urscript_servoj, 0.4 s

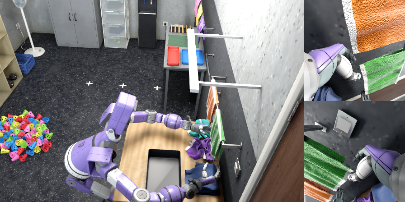R joints 123 43 -100 72 60 22 126, 741 -114 1029, 21 96 15, 98 -22 1, 46, tips 15 17 124, 21 77 125, 4 77 125, -13 78 121. L joints 92 39 -52 63 11 27 157, 740 178 1010, 22 -90 38, -97 -24 -1, 46, tips 15 -17 124, 21 -77 125, 4 -78 125, -12 -78 122. Torso joints 288. Base. Camera 443 -1117 2391, -6 75 -66, 99 10 2
servoj([2.1393, 0.7559, -1.7417, 1.2540, 1.0476, 0.3873, 2.2041]) # right
rq_move(134) # right
set_thumb([0.015, 0.017, 0.124]) # right
set_index([0.021, 0.077, 0.125]) # right
set_middle([0.004, 0.077, 0.125]) # right
set_ring([-0.013, 0.078, 0.121]) # right
servoj([1.5982, 0.6878, -0.9102, 1.1067, 0.1909, 0.4789, 2.7403]) # left
rq_move(134) # left
set_thumb([0.015, -0.017, 0.124]) # left
set_index([0.021, -0.077, 0.125]) # left
set_middle([0.004, -0.078, 0.125]) # left
set_ring([-0.012, -0.078, 0.122]) # left
set_torso([0.288])
set_base([0.000, 0.000, 0.0000])

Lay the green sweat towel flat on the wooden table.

servoj([2.1358, 0.7374, -1.7473, 1.2231, 1.0456, 0.4133, 2.2363]) # right
rq_move(133) # right
set_thumb([0.015, 0.016, 0.125]) # right
set_index([0.021, 0.078, 0.125]) # right
servoj([1.6086, 0.6704, -0.9143, 1.0714, 0.1979, 0.5010, 2.7549]) # left
